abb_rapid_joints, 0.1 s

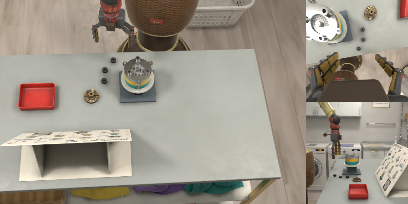R joints 19 1 35 104 1 40 -23, 477 -146 162, 1 1 -100, 6 -100 -1, 120. Torso joints 260. Base. Camera 1419 79 1522, -46 -2 -89, -14 99 5
MoveAbsJ [18.6,0.9,35.4,103.7,1.1,39.7,-23.0], vmax, fine, tool0;
g_MoveTo 120.1;
Set_torso [260.4];
Set_base [0.0,0.0,0.0];

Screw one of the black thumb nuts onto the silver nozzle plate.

MoveAbsJ [19.6,4.1,38.4,103.5,0.5,34.0,-24.1], vmax, fine, tool0;
